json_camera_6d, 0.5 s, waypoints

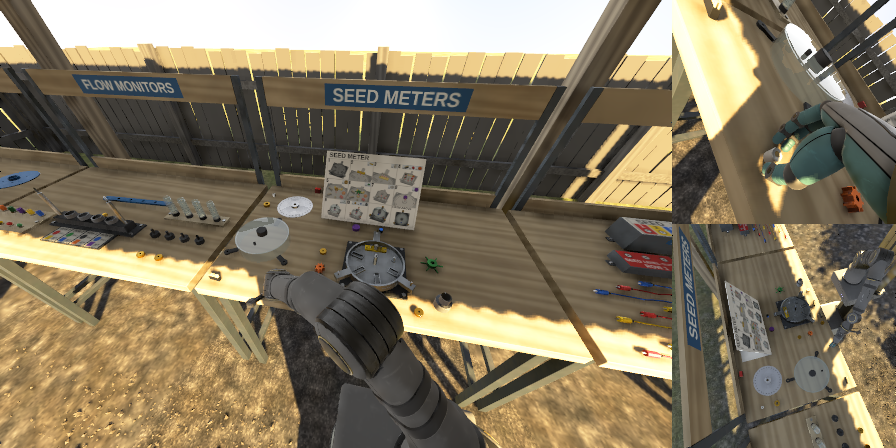R -192 215 741, -2 72 69, -33 -66 68, 23, tips 13 22 104, 20 58 105, 5 58 105. Base. Head 11 41. Camera 669, 0 -75 -66
{"arm": {"position": [-0.192, 0.215, 0.741], "rotation": [-0.944, 0.212, -0.251, -0.328, -0.659, 0.677], "gripper": 0.023, "thumb": [0.013, 0.022, 0.104], "index": [0.020, 0.058, 0.105], "middle": [0.005, 0.058, 0.105]}, "base": [0.000, 0.000, 0.000], "head": [0.186, 0.716]}

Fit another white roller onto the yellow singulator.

{"arm": {"position": [-0.192, 0.217, 0.742], "rotation": [-0.944, 0.212, -0.252, -0.328, -0.659, 0.676], "gripper": 0.015, "thumb": [0.012, 0.026, 0.105], "index": [0.020, 0.052, 0.106], "middle": [0.005, 0.052, 0.105]}, "base": [0.000, 0.000, 0.000], "head": [0.186, 0.716]}
